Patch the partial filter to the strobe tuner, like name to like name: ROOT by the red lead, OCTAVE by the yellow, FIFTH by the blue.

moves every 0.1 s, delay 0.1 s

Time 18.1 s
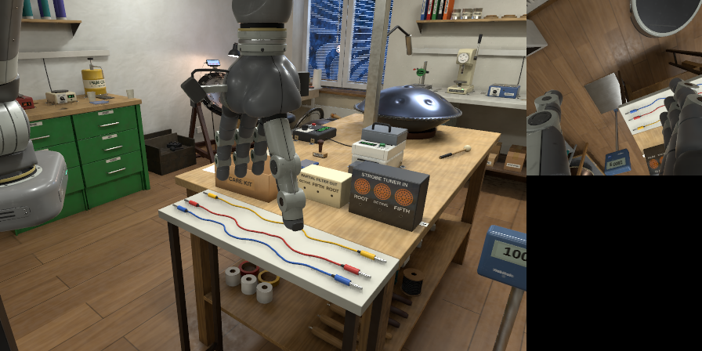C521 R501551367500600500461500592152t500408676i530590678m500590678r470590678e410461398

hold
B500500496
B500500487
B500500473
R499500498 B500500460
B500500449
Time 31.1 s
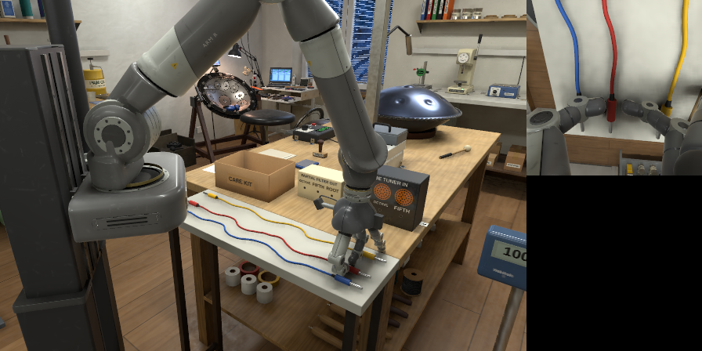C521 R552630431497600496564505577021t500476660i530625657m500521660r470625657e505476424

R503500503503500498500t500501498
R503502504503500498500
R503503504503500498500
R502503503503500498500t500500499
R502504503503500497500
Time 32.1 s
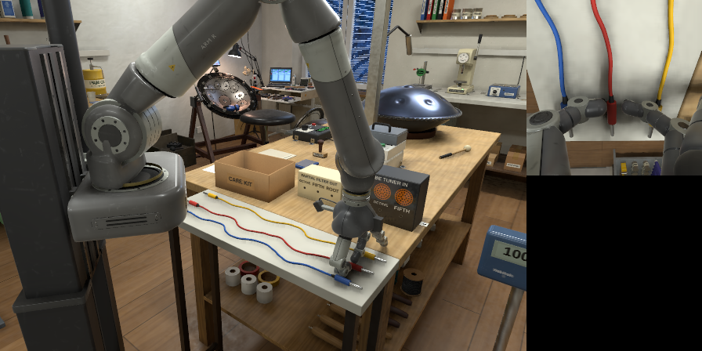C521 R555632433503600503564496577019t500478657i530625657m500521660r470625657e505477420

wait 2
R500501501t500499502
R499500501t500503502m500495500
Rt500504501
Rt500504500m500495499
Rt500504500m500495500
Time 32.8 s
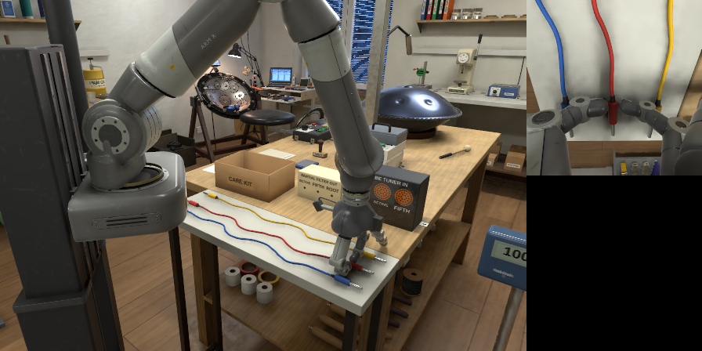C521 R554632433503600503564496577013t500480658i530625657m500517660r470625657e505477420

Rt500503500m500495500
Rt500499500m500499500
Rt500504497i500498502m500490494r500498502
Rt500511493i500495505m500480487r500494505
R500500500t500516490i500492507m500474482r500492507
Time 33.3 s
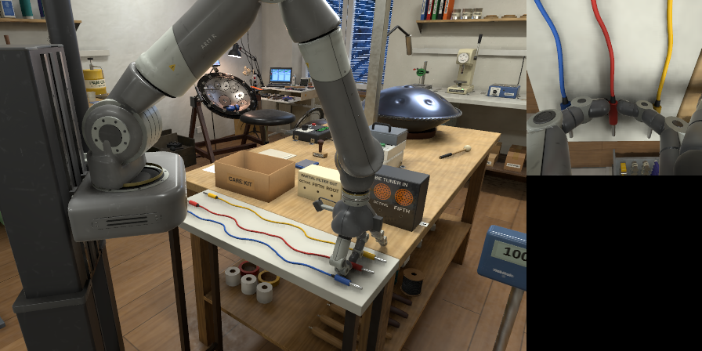C521 R554632434503600503564495577007t500482657i530624658m500513659r470624658e505477420

R500496500i500492507m500476484r500492506
R500491500500499500500t500517491i500492506m500475484r500492506
R500485500501494500500i500492506r500492506
R501480502503488500500i500493505m500475483r500492505
R501478510505482501500i500493504r500492505
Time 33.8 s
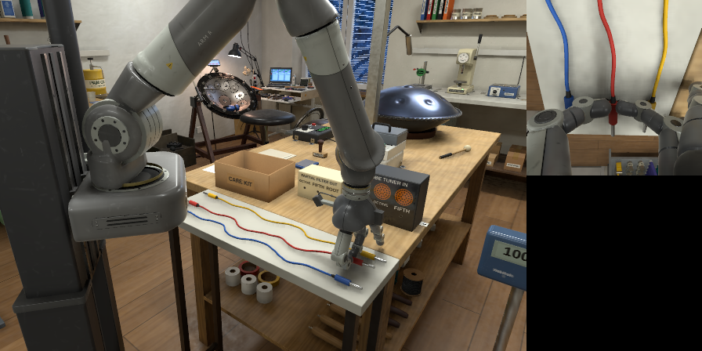C521 R554626434503600506557494582005t500484657i530611668m500512659r470610669e501473416

R501477519506478501500i500497502r500493504
R502481528506476501500i500497502r500493504
R502487534506475501500i500495503r500494503
R502492536506475501500i500497502r500495503
R503494537507475501500r500496502
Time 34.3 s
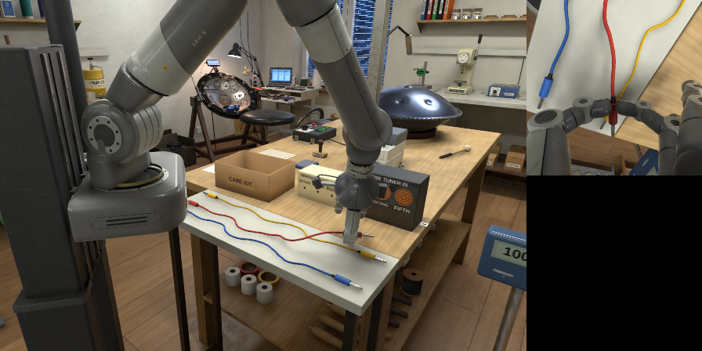C521 R555617450496599516515485598005t500484657i530604673m500512659r470600674e501473410

R503497537507475501500i500499500r500496501
R502500537506476501500i500500499r500498501
R502506537506476501500i500499500r500497501
R503510536507476501500i500496502
R506514533507476501500i500494503
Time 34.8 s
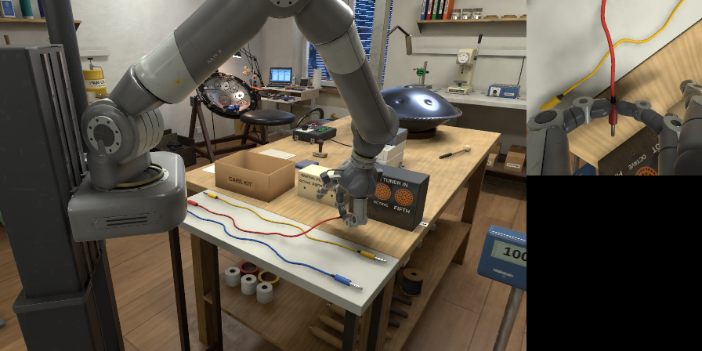C521 R557618470485596523469473591005t500484657i530602673m500512659r470595676e510484410

R508514531507475500500
R510511526506476500500
R512507519506477500500i500497501
R510504512505480500500
R507502507504486500500
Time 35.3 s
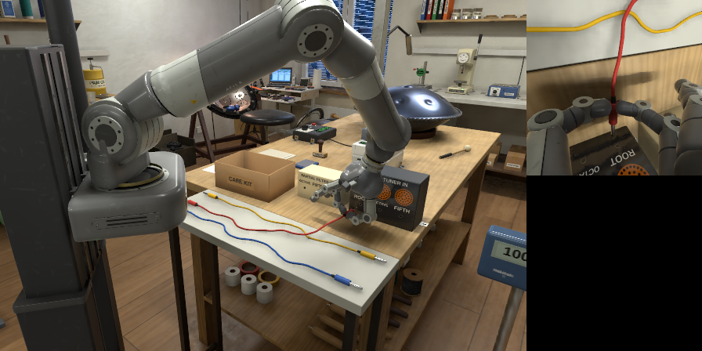C521 R562623482473593524433464565005t500484657i530595676m500512659r470594677e521500413

R503501504502493500500
R501500502501498500500
hold
hold
R502500502
R504500505
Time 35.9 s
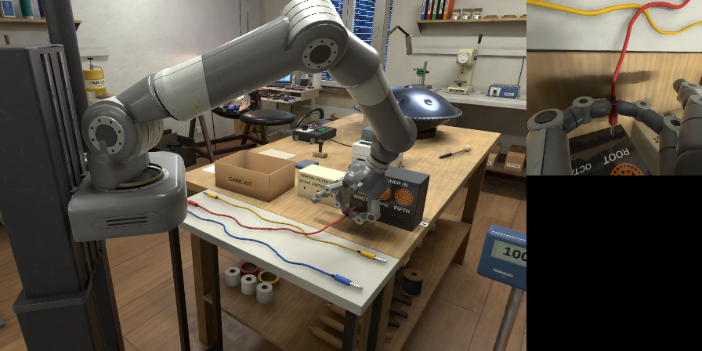C521 R563623484471593525429462560005t500484657i530595676m500512659r470594677e522503413

R505500506
R505500506499499500500
R505500505
R505500505
R505500506
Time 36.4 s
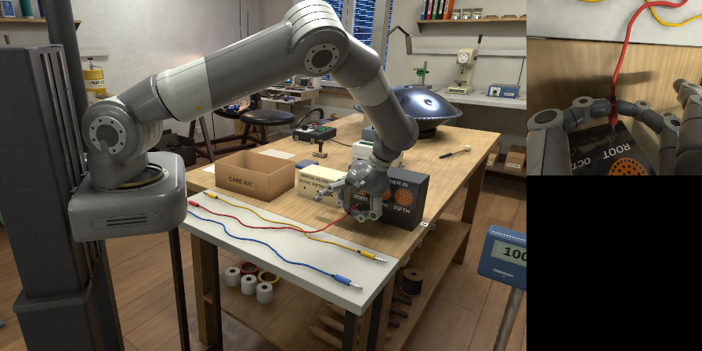C521 R566623487471593523429463560005t500484657i530595676m500512659r470594677e524505417

R505499507
R505500507502500499500
R505500506503499498500
R505499505504498496500
R505498507506497494500
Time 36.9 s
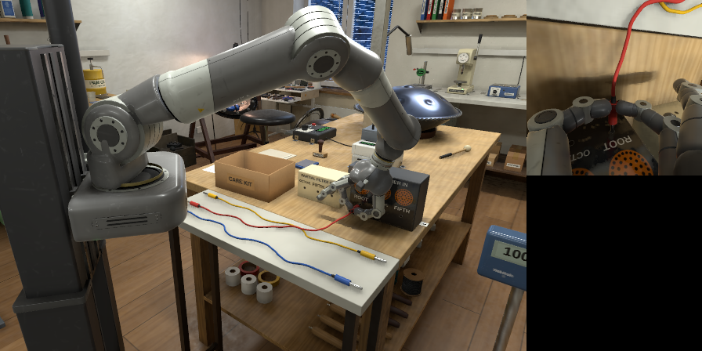C521 R568624490472593525428462559005t500484657i530595676m500512659r470594677e525506418

R505498508507496494500
R505499507507496494500
R506499508508496494500
R507499510507496494500
R508499510
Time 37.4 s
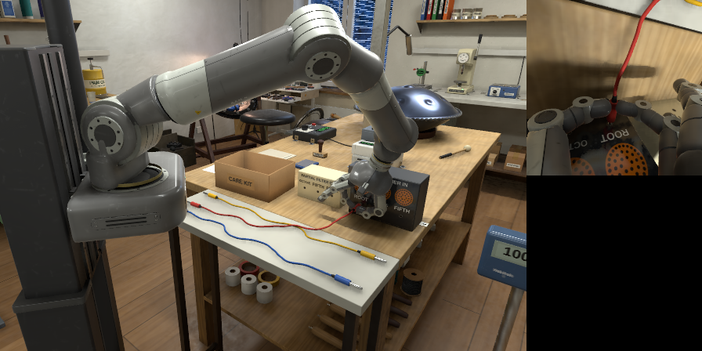C521 R570623492480591535421464549005t500484657i530595676m500512659r470594677e524507411

R507499510502499498500
R506499508
hold
R502499503
R500499501
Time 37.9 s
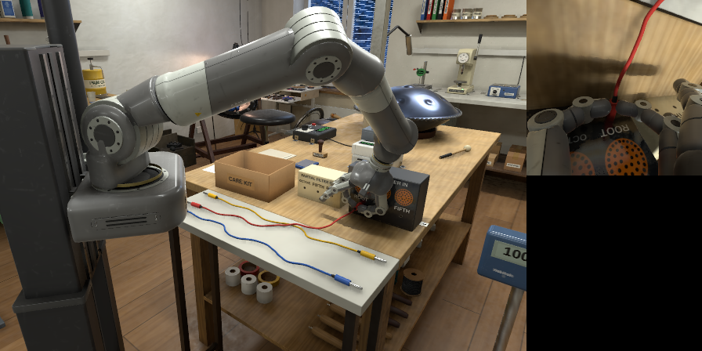C521 R572623494482591537419465547005t500483658i530595676m500512659r470594677e524507411

R499499500
R498499499
R498499499
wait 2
R500499501
R502499503
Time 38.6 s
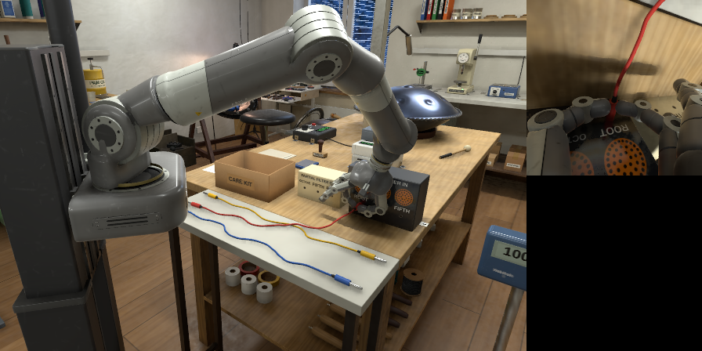C521 R572623494482591537419465547005t500483658i530595676m500512659r470594677e524507410

R503499505
R505499506t500517488i500499500
R505499506
R504499506
R502499504
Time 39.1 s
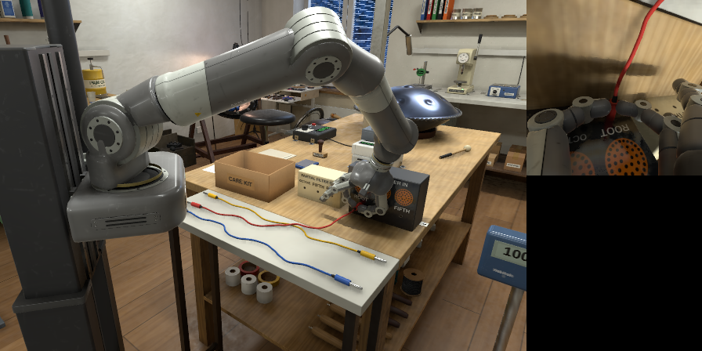C521 R572623494482591537420464548005t500483658i530594676m500512659r470594677e524507411

R501499502
R500499501
hold
hold
R501499503t500509495m500486492
R502499503t500499500m500499500
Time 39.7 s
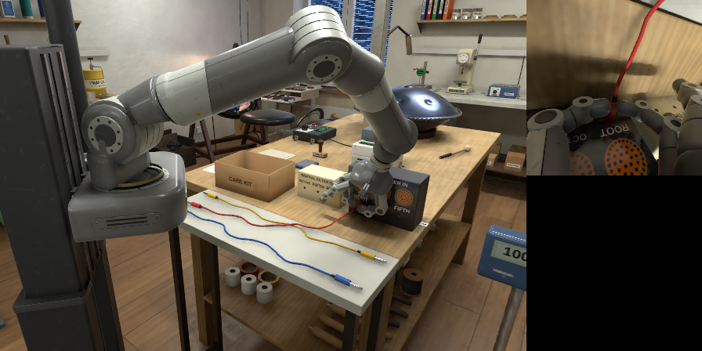C521 R572623494482591537419465547005t500483658i530594676m500512659r470594677e524507410

R501496502t500498500m500501500
R500494499500500500500t500497500m500502500
R498490494499506501500m500503500
R497486489497513502500i500502499m500503500r500502499
R493482484495520502500i500509496r500506497
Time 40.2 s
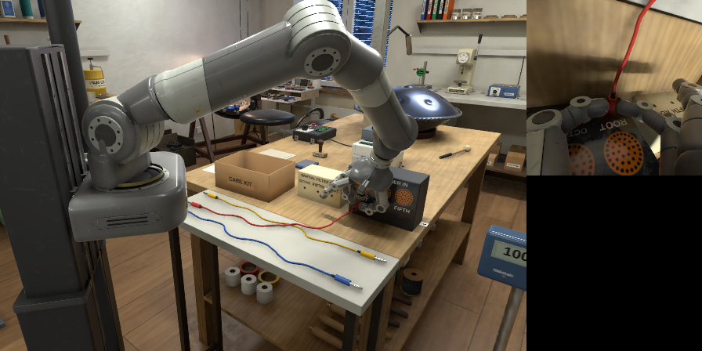C521 R571619491484592537425465555011t500480658i530594676m500515660r470594676e522502409

R489481481494525503500t500497500i500511495m500504500r500508496
R485484475494526503500i500516491m500505500r500521487
R484490468494527503500i500516490r500522486
R487495465494527504500i500515489r500518488
R489499465494527504500i500512491r500510493
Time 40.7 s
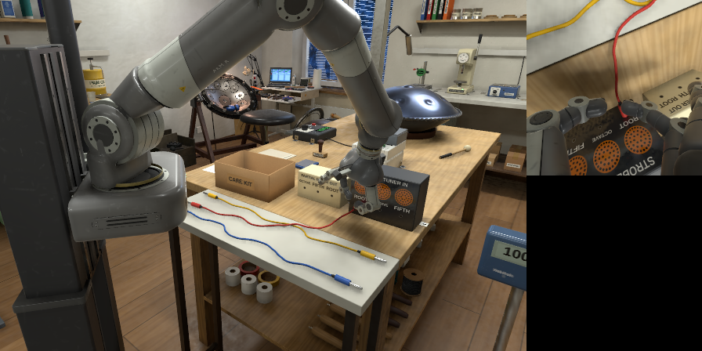C521 R564612477497595531464469588019t500478658i530616664m500520660r470620661e509482407

R493502464493526504500i500508494r500504496
R497503463493526504500i500505496r500502498
R502503463493526503500r500503497
R504504464493527503500r500503497
R506506465493527503500i500503497r500505496
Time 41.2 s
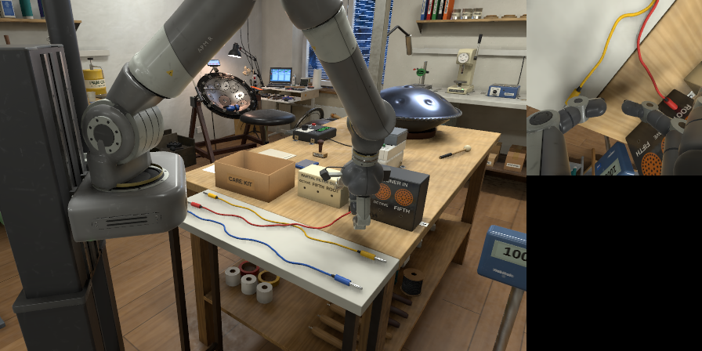C521 R563613458503598521509479597020t500477658i530622659m500521660r470621660e502474410

R507510468493526504500
R506515477493526503500
R503520487493526503500
R501518496494521502500
R500513500495515502500
